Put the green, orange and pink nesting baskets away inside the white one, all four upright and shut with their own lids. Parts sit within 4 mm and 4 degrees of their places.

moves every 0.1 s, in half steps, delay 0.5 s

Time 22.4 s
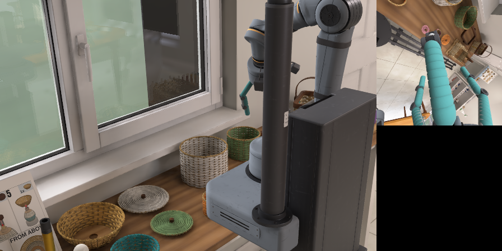C524 R557643609515590540438478575128e587557543

hold
B500496500
B500487500
B500474500
B500462500
B500451500
B500443500
B500438500
B500436500
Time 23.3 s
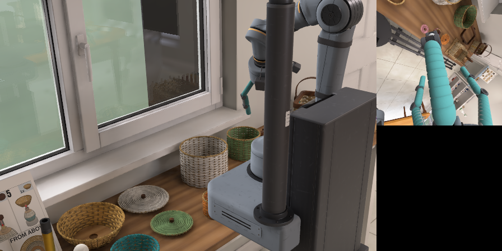C524 R559643611516590540438478575128e589557545

B500436500
B500439500
B500446500
B500454500
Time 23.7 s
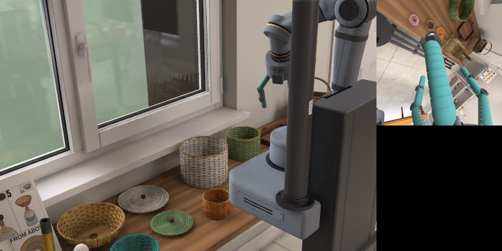C524 R575643626516590540438478575128e603557559

B500465500
B500476500
B500489500
hold
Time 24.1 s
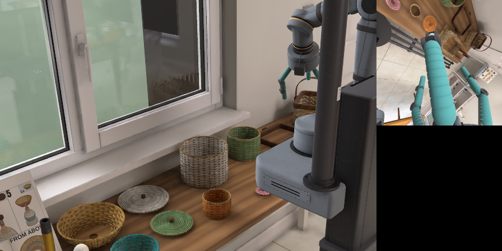C524 R595644646515591540438478575128e623557577

hold
hold
hold
hold
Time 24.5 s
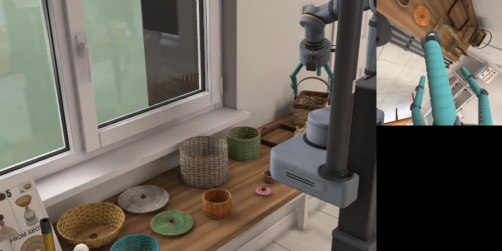C524 R605644655515591540438478575128e634557588

hold
hold
R500498500
R500490500e500490500
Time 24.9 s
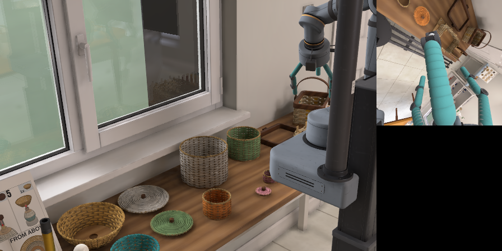C524 R604643654515590540438478575128e635557589

R500476500e500474500
R500462500e500460500
R500450500e502456499
R500444500e503456497
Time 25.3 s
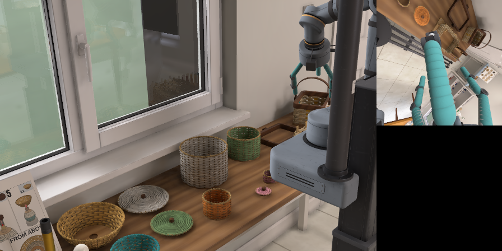C524 R604643655515590540438478575128e635557589

R500452500e500458500
R500456500e500458500
R500458500e500458500
R500460500e500458500
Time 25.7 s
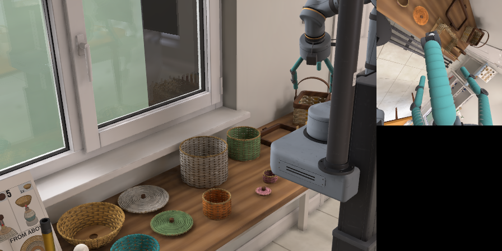C524 R605637655515590540438478575128e635552589

R500462500e498458501
R500460500e498458501
R500458500e500458500
R500458500e500458500
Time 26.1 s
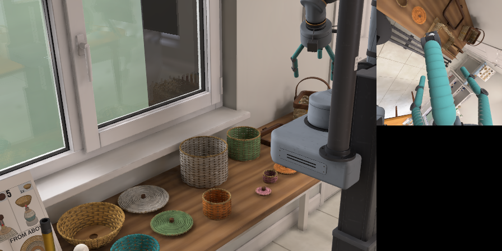C524 R605626655515590540438478575128e635543589

R500464500e499458502
R500474500e497460503
hold
hold
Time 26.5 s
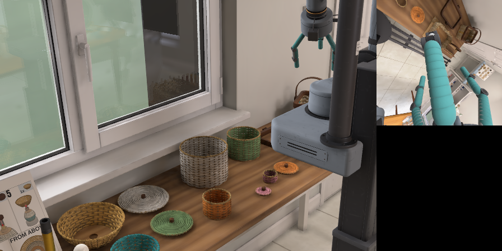C524 R605618655515590540438478575128e635534588

hold
hold
hold
R480500504500500500487
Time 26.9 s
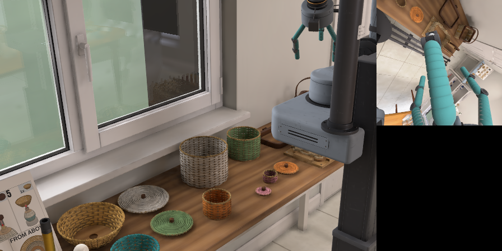C524 R605611655515590540438478575128e635525589

R458504506498500501474
R431518513496498501500
R412532514492498502465
R410552513490498503500
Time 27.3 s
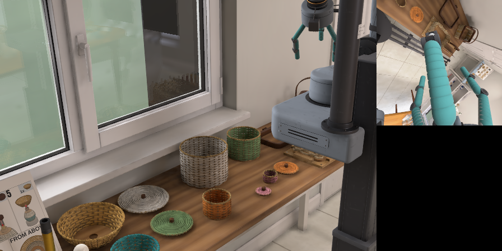C524 R605611655515590540438478575128e635524589

R416568511489496505467
R428582509489496505500
R440590508489496505472
R450596507489496505500
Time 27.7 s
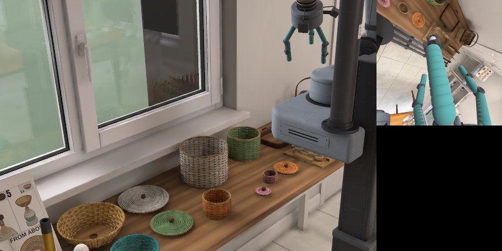C524 R594614656515591538437479575114e629524595

R457602505490496507478
R465604502488496508500
R471606500487496506482e442556549
R475608501489496505500e446564548
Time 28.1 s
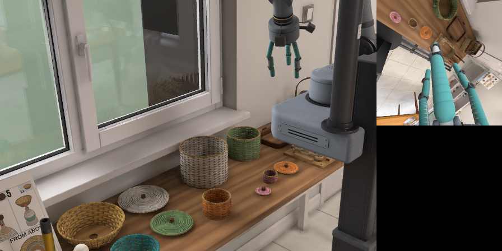C524 R577629658513594530437484576078e611526608

R481610499490496507482
R482610501490496507500
R484610503487496506500
R487610500487496506500
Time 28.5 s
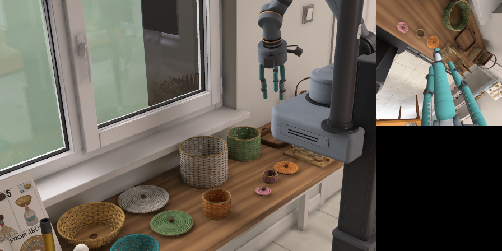C524 R568651659509597522435489575050e595533620

R491610498490496507500
R494608500490498507500
R496610499489498505500
R496608499491496505500
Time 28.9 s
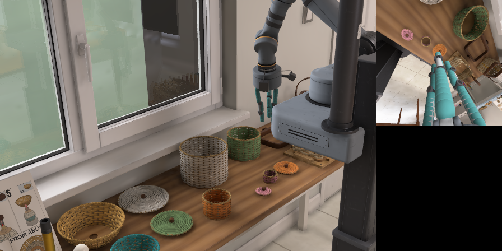C524 R564674660506599514434493575030e582547631

R496602499491496505500
R500580500
R500558500499500502500
R500532500
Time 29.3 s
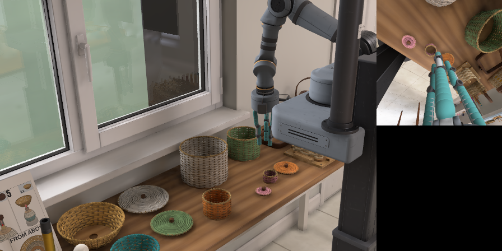C524 R562698659503600506432498574030e573565644

R500514500
hold
hold
hold
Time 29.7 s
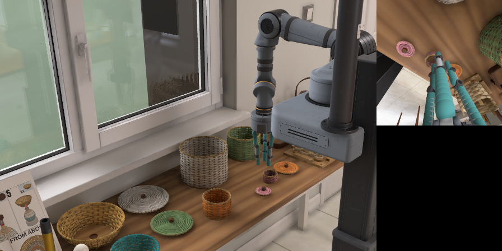C524 R561718659501600500431501573030e568584653

R502518501
R505534503500500500490
R504542501
R501536502
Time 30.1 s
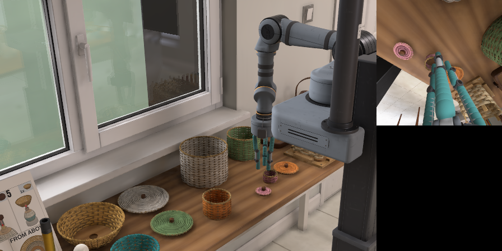C524 R561721659500600500431500573030e568589653

R500522500
hold
hold
R500500500500500500480
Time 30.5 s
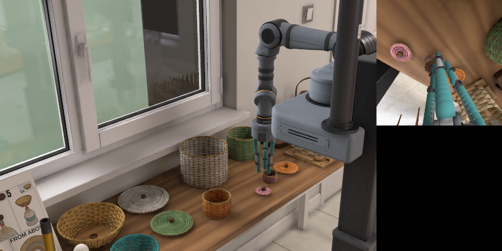C524 R562726660500600500431500573025e568593654

hold
hold
hold
hold
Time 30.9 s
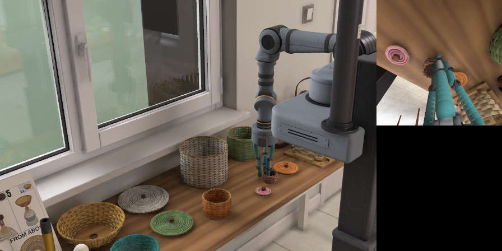C524 R562730660500600500431500573020e568598654

hold
hold
hold
R500496500
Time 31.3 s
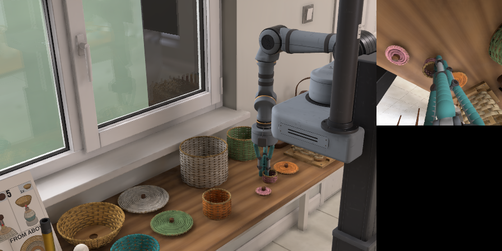C524 R562730660500600500431500573009e568598654

R500480500
R498462499500502500500
R489438491500508500500
R479418479500512500500
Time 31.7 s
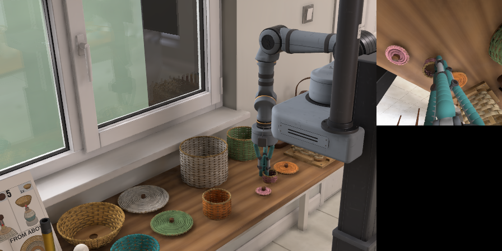C524 R562730660500600500431500573008e568598654

R463418461500516500500
R450432444498518499500
R437448436498520499500
R429464430498522499500
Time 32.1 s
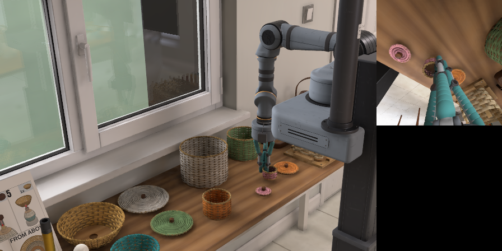C524 R561724659500600500432500574008e569594653

R427480424500520500500
R426490422500520500500
R428496420500520500500
R427502424498520501500
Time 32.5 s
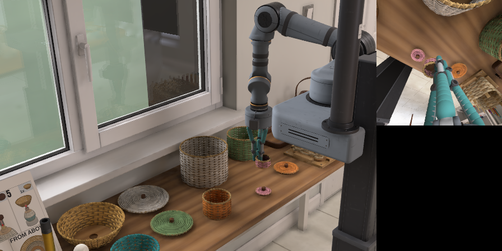C524 R553708650500600501442499581008e563577646

R426506422498520501500
R427506424500520500500
R427508424500520500500
R430510429501516502500
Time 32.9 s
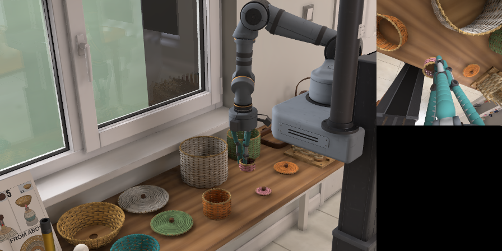C524 R537703634500600501455500589008e549572632

R448516447501510502500
R466520464499506502500
R483516484e511522488
R494510495e520520498
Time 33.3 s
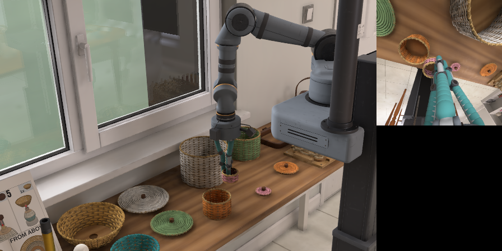C524 R521704617501600500469500595008e535573618

R502504499e507510502
R502502499500500500500e500500500
hold
hold
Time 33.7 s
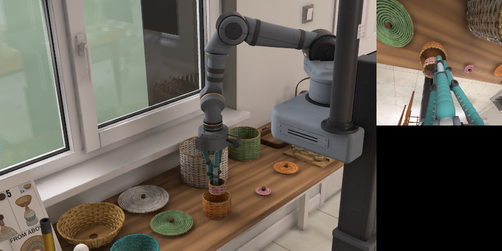C524 R511708607500600500476500597008e528577608

hold
hold
R504518499
R505536496
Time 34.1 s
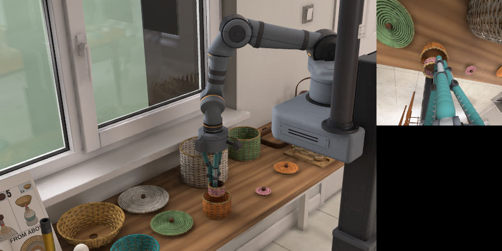C524 R511709607500600500477500597008e530579608

R503558497
R501570498
R502568499
R500554500
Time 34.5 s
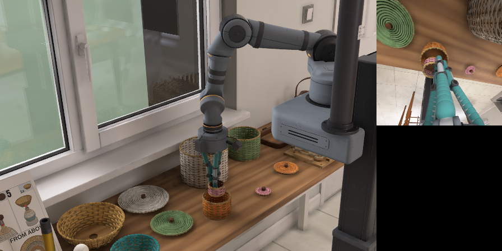C524 R511709607500600500477500597008e530579608

R500534500
R500518500501500502510
R500508500500500500507
hold
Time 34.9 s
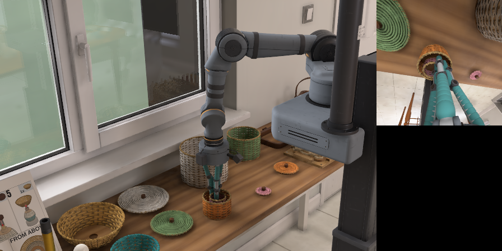C524 R512722606501600500477500597008e527590607

hold
hold
hold
R500478500
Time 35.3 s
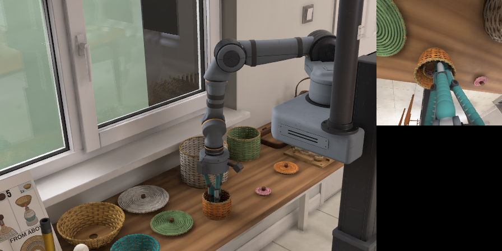C524 R512729606500600500476500597010e526598607

R498456501
R500438500
R504430501501502502513
R517440509499512504500
R530458516500520506500
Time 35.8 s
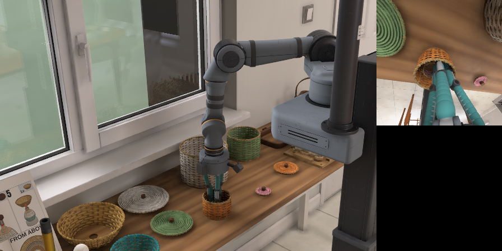C524 R512729606500600500477500597015e525598607

R525480513500516506500
hold
R502500501500504500504
R514498506499514504500
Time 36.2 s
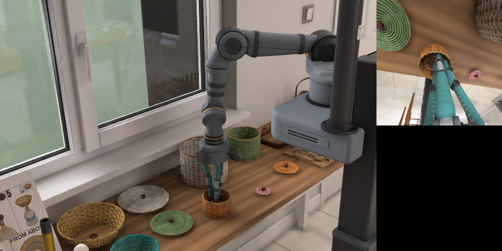C524 R512717606499600500477500597016e528586607

R531492514497528511500e515488516
R541490519496536516500
R540494521494536516500
R539498519492534515500
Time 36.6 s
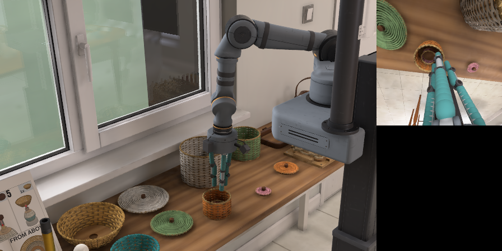C524 R517711608495600500487499599028e534581609

R541496519490534516500
R541496519490534516500
R541498519488534514500
R539500519486532515500
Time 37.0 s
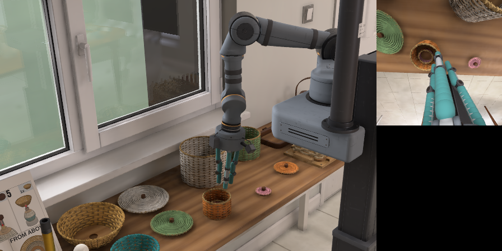C524 R522710611488599500505501600032e538578612

R540500521486532515500
R540500521484532515500
R539500519484532515500
R539500519482532516500
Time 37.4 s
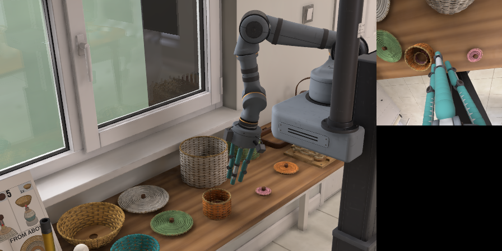C524 R530709616476597498529509595032e547579618

R541502519480530517500
R539502519480528517500
R540504521479528515500
R539506519477528515500e575540574
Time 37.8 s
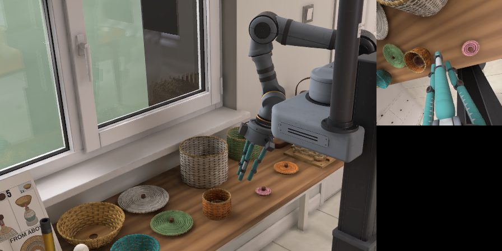C524 R539709620465593495549523584032e557582627

R537508520476528516500
R537512518475526514500
R537514520473524514500
R534520517473522514500e596556563
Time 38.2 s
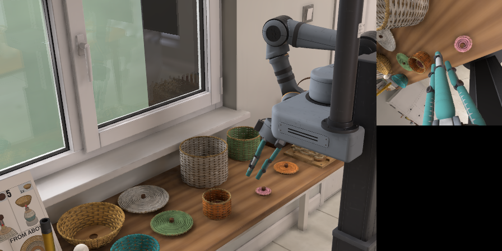C524 R547709624452588492563540566032e571588640

R532526515472522513500e592560549
R522536512478518511500e575558525
R517540507485512507500
R509530502492506502500
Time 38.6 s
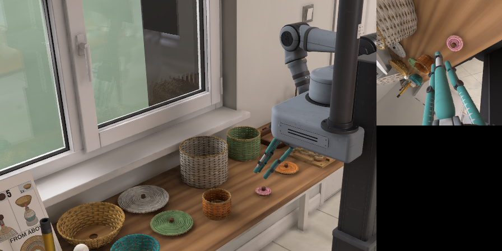C524 R556711629441580488569557544032e588597655

R502516501
R499506502
R499502502500500500500
hold
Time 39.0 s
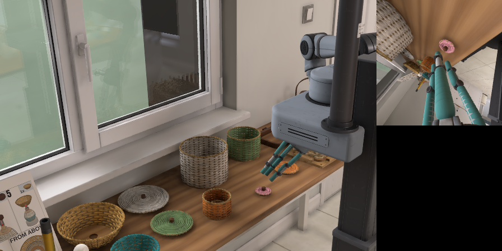C524 R562717632432571484568570521032e607609664

hold
hold
R491512498
R480522498
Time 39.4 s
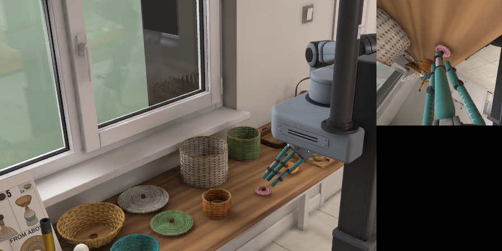C524 R563721633430570483568572517032e611615665

R476526497
R476524497500502500495
R484516496
R493510498
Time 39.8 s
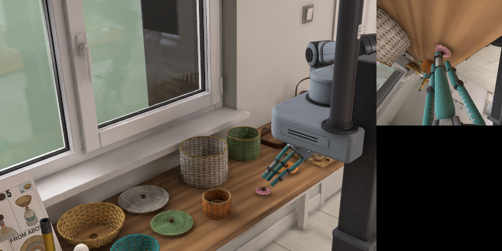C524 R563721633430569483567572516032e611615665

hold
hold
hold
R500502500500500500490
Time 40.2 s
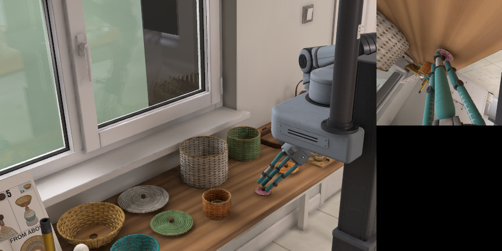C524 R558727632430569483567572516030e605620664

hold
hold
hold
R498490501502498499494
R498470501
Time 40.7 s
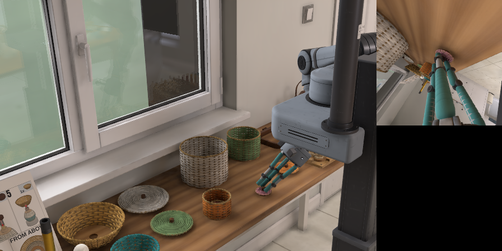C524 R558727632430569483567572516027e604621663

R493444496500496500500
R483418486498492501500
R465412473498488501505
R443422457498486501500
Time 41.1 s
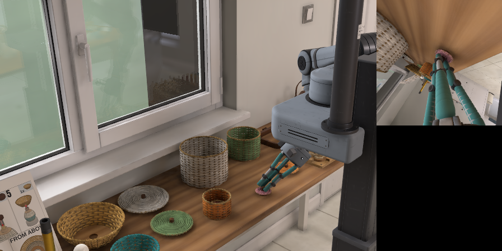C524 R558727632430569483567572516019e604621663

R422442444500486500500
R414464436500486500500
R408482432499486502500e373480417
R408494432499486502500
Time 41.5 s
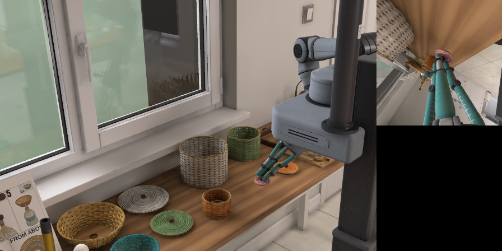C524 R555714630431570481567572519019e600610665

R410500431501486502500
R413506434500488500500
R422512444500490500500
R442516459501494502500
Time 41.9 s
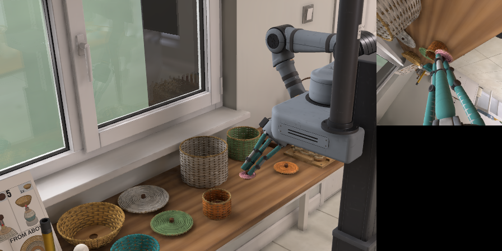C524 R539703618434570473565571526019e575599659

R470516476501498502500
R489512493
R498508501
hold
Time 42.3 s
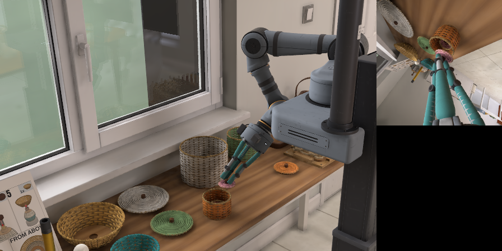C524 R520703603437570467562572532019e551597639

hold
hold
R501520502
R499538504
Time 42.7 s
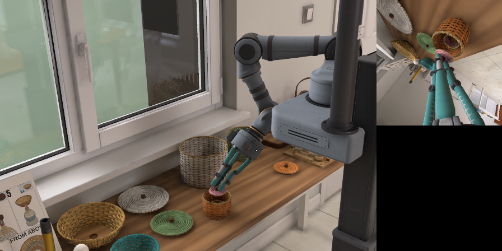C524 R514706599437569466561572533019e544599630

R497548505
R499548502
R500536500
R502522499
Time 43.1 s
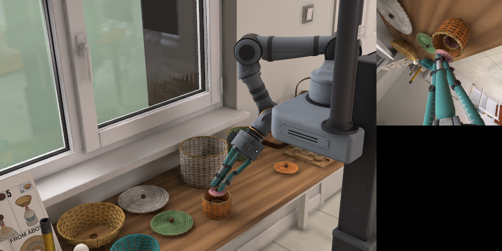C524 R514707599437569466561572533019e544600630

R501510502
R500504506
R497502511
R498502513
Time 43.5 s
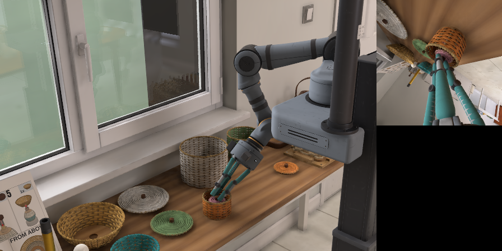C524 R513717599437569465561572533019e544609631

R498502509
R499502504
hold
hold
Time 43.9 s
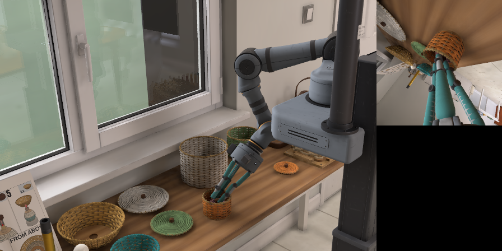C524 R513719600437569466561572533019e544612632

hold
R501502502500500500510
R501502502500500500506
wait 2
R500494500
